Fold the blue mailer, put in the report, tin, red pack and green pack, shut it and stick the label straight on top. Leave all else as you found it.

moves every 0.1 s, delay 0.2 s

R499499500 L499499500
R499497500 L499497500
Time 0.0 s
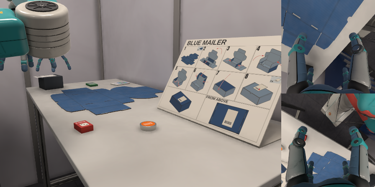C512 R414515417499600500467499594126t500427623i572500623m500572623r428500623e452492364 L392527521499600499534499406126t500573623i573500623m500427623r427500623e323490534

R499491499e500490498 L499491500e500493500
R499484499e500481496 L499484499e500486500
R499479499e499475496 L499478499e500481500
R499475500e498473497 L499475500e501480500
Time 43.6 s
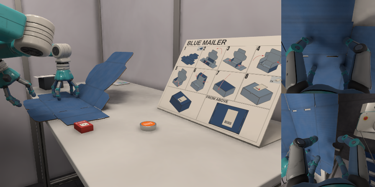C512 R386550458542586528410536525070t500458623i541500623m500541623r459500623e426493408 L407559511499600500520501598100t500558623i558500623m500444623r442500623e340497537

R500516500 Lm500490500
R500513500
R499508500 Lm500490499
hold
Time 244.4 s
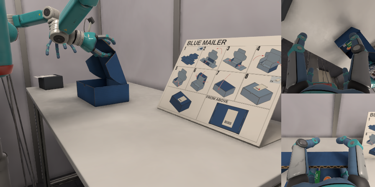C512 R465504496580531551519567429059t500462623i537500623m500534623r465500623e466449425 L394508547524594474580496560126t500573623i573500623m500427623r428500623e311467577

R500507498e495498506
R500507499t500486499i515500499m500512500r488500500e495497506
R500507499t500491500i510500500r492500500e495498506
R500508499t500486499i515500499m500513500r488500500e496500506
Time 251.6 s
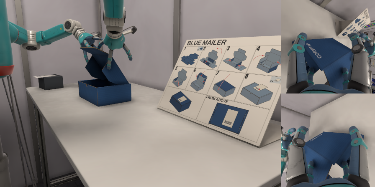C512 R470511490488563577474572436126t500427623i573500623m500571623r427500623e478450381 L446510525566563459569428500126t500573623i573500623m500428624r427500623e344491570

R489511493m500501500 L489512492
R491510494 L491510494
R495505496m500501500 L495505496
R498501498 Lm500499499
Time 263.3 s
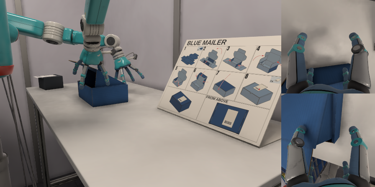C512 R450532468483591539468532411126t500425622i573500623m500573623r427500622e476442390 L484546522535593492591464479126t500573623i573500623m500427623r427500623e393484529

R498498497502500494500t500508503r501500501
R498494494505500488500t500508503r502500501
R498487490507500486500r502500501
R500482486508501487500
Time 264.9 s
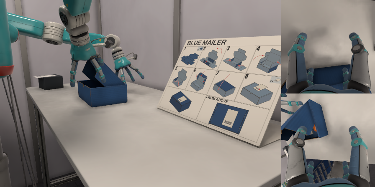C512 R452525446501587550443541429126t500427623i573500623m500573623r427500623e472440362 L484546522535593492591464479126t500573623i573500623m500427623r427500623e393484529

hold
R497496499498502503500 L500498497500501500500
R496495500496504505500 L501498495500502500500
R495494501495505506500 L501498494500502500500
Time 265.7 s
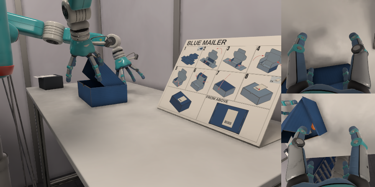C512 R450522446494591541431526432126t500427623i573500623m500573623r427500623e472436365 L485546520535593491590464476126t500573623i573500623m500427623r427500623e395484526

R492489501491509511500 L501498491500503500500
R492491500492508510500 L500499493500502500500
R494493500494506508500e499494507 L500499495500502500500
R495494500495505507500e499495506 L500499497
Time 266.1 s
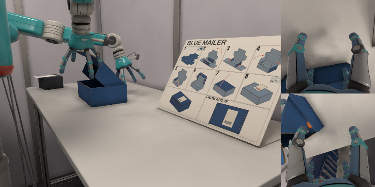C512 R446518447484594530420506440126t500427623i573500623m500573623r427500623e472433369 L486545517534593490589464472126t500573623i573500623m500427623r427500623e395483524

R495493500494505507500e500497506 L499498497500501500500
R494491502493507509500e501500508 L497499495500501500500
R494491504491508512500e503503509 L496500493500501500500
R495491507490506514500 L496499495
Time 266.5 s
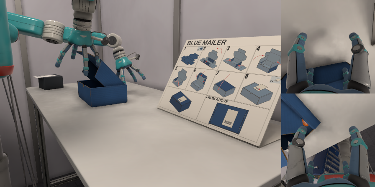C512 R444516447477594524416493446126t500427623i573500623m500573623r427500623e471432371 L486545515534593489589464471126t500573623i573500623m500427623r427500623e396483523

R497492510491503514500
R498493513491501515500
R499493514492500515500
R499493512494500513500
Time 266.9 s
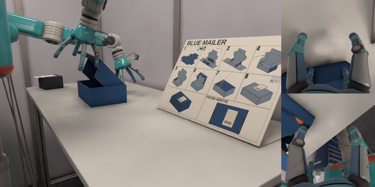C512 R442513450459590513416469455126t500427623i573500623m500573623r427500623e473434376 L485546514534593489588464470126t500573623i573500623m500427623r428500623e395484525

R499495510495500510500
R499495508496500509500
R499496507496500508500
R499497505497500505500
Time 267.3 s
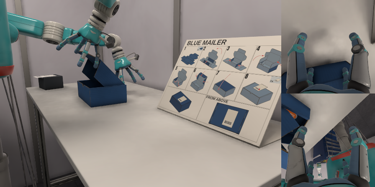C512 R442511455443582505424450459126t500427623i573500623m500573623r427500623e475439384 L485546514534593489588464470126t500573623i573500623m500427623r428500623e395484525

hold
hold
hold
hold
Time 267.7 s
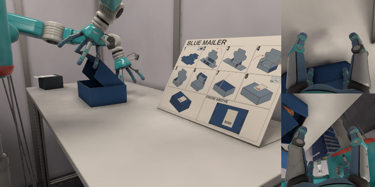C512 R442510457438579502427444461126t500427623i573500623m500573623r427500623e476442388 L485546514534593489588464470126t500573623i573500623m500427623r428500623e395484525

hold
R500499499 L499499499
hold
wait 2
R501503500
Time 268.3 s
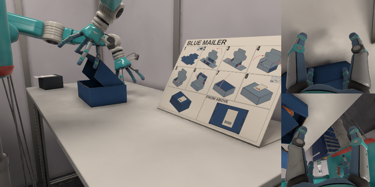C512 R442510457438579502427444461126t500427623i573500623m500573623r427500623e476442388 L485546514534593489588464470126t500573623i573500623m500427623r428500623e395484525

R502508501
R500512501501500499500
R498514499501500498500 Lr499500500
R497515498502501497500
R498517499502501496500r500500499
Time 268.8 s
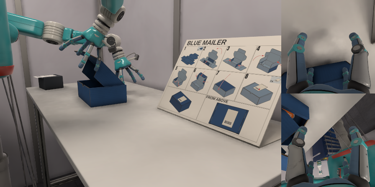C512 R443514457439579503427444461126t500427623i573500623m500573623r427500624e476444389 L485546514534593489588464470126t500573623i573500623m500427623r428500623e395484525

R499519499502501495500
R500520500502501494500 Lr499500499
R502519501503501494500
R504519502503500494500
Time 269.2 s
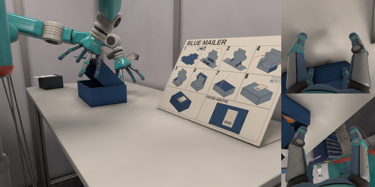C512 R442521457443582505424450459126t500427623i573500623m500573623r428500623e477446389 L485546514534593489589464470126t500573623i573500623m500427623r428500624e395484525

R506518503503500493500
R507516504502501494500 Lr497500498
R505510503501501496500e499498507 Lr496500498
Re499497505
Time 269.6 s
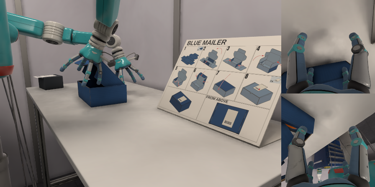C512 R443530458451587510420460456126t500427623i573500623m500573623r427500623e477448390 L485546514534593489589464470126t500573623i573500623m500427623r429500624e395484525

hold
Rr499500501 Lr495500498
R501499501
R505504504502501496500 Lr495500498
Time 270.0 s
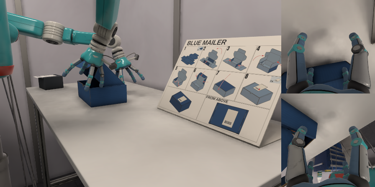C512 R445533458454588511418463456126t500427623i573500623m500573623r427500623e477447391 L485546514534593489589464470126t500573623i573500623m500427623r429500623e395484525

R509510507504501492500r502500501
R512512508505500489500r502500500 Lr495500498
R513511507506501488500
R512510507506501487500
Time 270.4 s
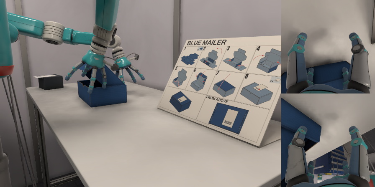C512 R447536460461591515416471454126t500427623i573500623m500573623r427500624e477447392 L485546514534593489589464470126t500573623i573500623m500427623r428500623e395484525

R512508507506501488500r499500499
R512506507506500489500r499500499
R510503505505500490500
R498497499502501495500r498500499
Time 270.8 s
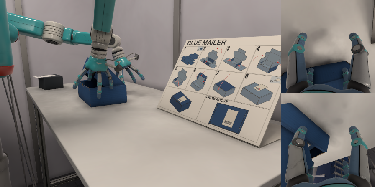C512 R454541464478595524412492453126t500427623i573500623m500573623r429500623e476444395 L485546514534593489589464470126t500573623i573500623m500427623r427500623e395484525

R487491493499501501500
R482486490498501503500 Lr496500499
R481482489498500503500r499500500
R482477490498500502500
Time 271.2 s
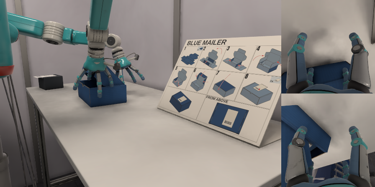C512 R451538462482595526412497453126t500427623i573500623m500573623r427500623e474439396 L485546514534593489589464470126t500573623i573500623m500427623r426500623e395484525

R483473491498500502500
R485473493499500501500 Lr499500499
R489474494501500499500r501500501
R494474496502500496500 Lr501500500
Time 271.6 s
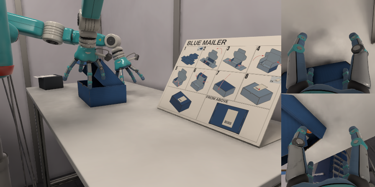C512 R445529459480595524412494453126t500427623i573500623m500573623r426500623e473434392 L485546514534593489588464470126t500573623i573500623m500427623r424500623e395484525

R500475500503500494500
R506480504504500493500r501500500
R512485506504500492500 Lr501500500
R517489509504500492500e495491500
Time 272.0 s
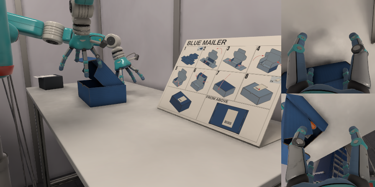C512 R444518459488595529412503453126t500427623i573500623m500573623r427500623e469425387 L484546514534593489588464470126t500573623i573500623m500427623r426500623e395484525

R518492510504500493500e497494502 Lr501500500
R511495506e499498501
hold
R500499499
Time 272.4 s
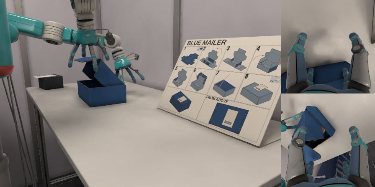C512 R451515463497594533413513453126t500427623i573500623m500573623r428500623e468422387 L485546514534593489588464470126t500573623i573500623m500427623r427500623e395484525

hold
R499500500500500499500
R499506500501501499500
R498513500501501498500
R496519499501501497500
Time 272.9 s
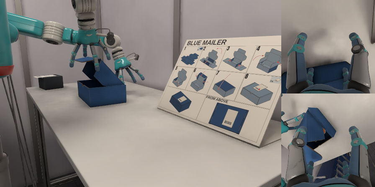C512 R452516463497594534413514454126t500427623i573500623m500573623r428500623e468422388 L485546514534593489588464470126t500573623i573500623m500427623r427500623e395484525

R495520498502500496500
R496521497502500496500
R498522498502500496500
R500520500502500496500e508520507
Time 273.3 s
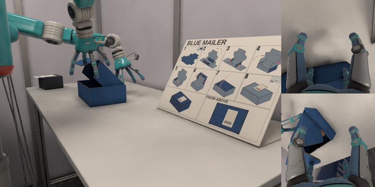C512 R450524462502593536413519454126t500427623i573500623m500573623r427500623e470427392 L484546514534593489588464470126t500573623i573500623m500427623r427500623e395484525

R503518502502500496500e507519506
R505515503502501495500e506519506
R507513504502501495500r502500501
R508509504502500496500
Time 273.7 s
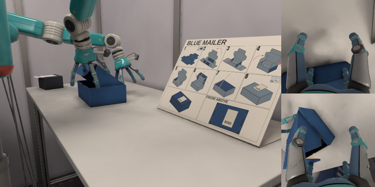C512 R451532463506592539414525455126t500427623i573500623m500573623r426500622e473434394 L485546514534593489588464470126t500573623i573500623m500427623r427500623e395484525

R508506504502500496500r503500501
R507504504501501496500r503500502 Lr499500500
R506504503501501497500
R504502502r504500502
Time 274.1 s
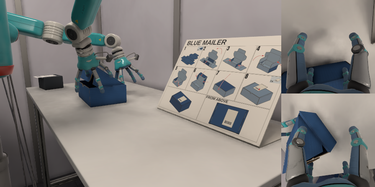C512 R454537465513590542416533456126t500427623i573500623m500573623r426500622e475441395 L485546514534593489588464470126t500573623i573500623m500427623r428500623e395484525

Rr505500502
hold
Rr506500502
R501500500 Lr498500499
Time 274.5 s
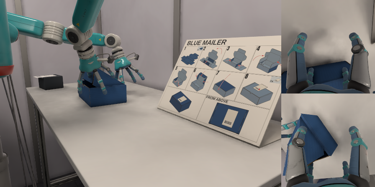C512 R456538465514589543417535456126t500427623i573500623m500573623r426500623e475442395 L484546514534593489589464470126t500573623i573500623m500427623r428500624e395484525

R501503500
R501507501r506500502
R500508500 Lr497500499
R499508499r506500502
R498508498e501506504
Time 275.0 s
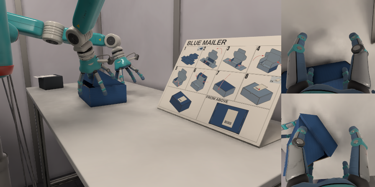C512 R456539465514589543417535456126t500427623i573500623m500573623r426500623e476443395 L484546514534593489589464470126t500573623i573500623m500427623r428500624e395484525

R496507498r505500502
R495506497499501501500
R495506497498500502500 Lr498500499
R495506497498500502500
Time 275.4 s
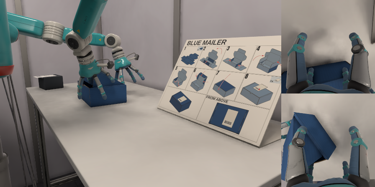C512 R455543465514589543417535456126t500427623i573500623m500573623r428500623e476447396 L485546514534593489589464470126t500573623i573500623m500427623r427500623e395484525

R495505498499501502500r503500501
R496502498r502500501
hold
Rr497500499
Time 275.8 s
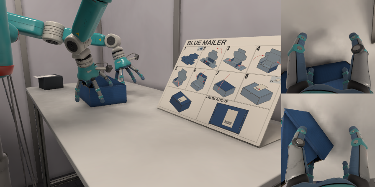C512 R453546464512590541416531456126t500427623i573500623m500573623r431500624e477449396 L485546514534593489589464470126t500573623i573500623m500427623r427500623e395484525

hold
Rr497500499 Lr500500499
Rr498500499
R498497498500499500500
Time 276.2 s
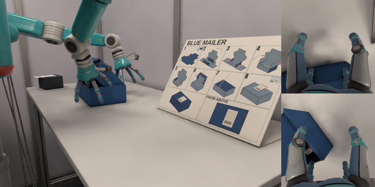C512 R453546464512590541416531456126t500427623i573500623m500573623r429500624e477449396 L485546514534593489588464470126t500573623i573500623m500427623r426500623e395484525

R491487489502496499500 Lr499500500
R483475479504493498500e500486476
R483465479504491497500e497476474
R487460486504489497500e493468476 Lr501500500
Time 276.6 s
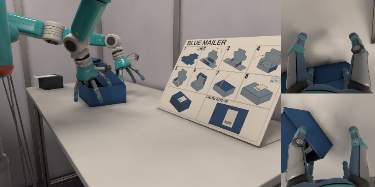C512 R451544462511590542417532454126t500427623i573500623m500573623r428500623e477448394 L485546514534593489588464470126t500573623i573500623m500427623r427500622e395484525

R493457496503488496500e488462483 Lr501500500
R499458504503487494500e485460489
R506464513503487493500e485464497
R511472522503486493500e486470507
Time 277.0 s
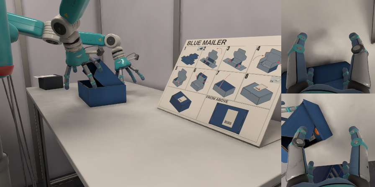C512 R446528456508587549426539444126t500427623i573500623m500573623r427500623e474435384 L485546514534593489588464470126t500573623i573500623m500427623r427500623e395484525

R516483531502485494500e488478519
R519494534501486495500e491486528 L500499500
R515505523500492497500e497498523
R507513509500498500500e504509513
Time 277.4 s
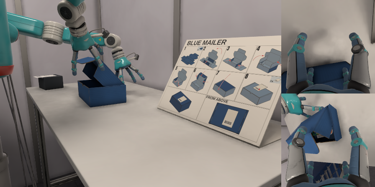C512 R450516465506584554444547432126t500427623i573500623m500573623r427500623e468422387 L484546514534593489588464470126t500573623i573500623m500427623r428500623e395484525

R501517500500500502500e508516505
R498518498499500502500e510519503
R497520499499500502500e511522503
R499523499499500502500e510524504
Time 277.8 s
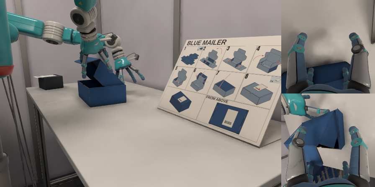C512 R454521471502584554450548428126t500427623i573500623m500573623r427500623e468424394 L485546514534593489588464470126t500573623i573500623m500427623r428500623e395484525

R501523500e508522506
R504520502499500501500r502500501e506519507
R506517503499500502500e504514507
R507515504499501502500r503500502
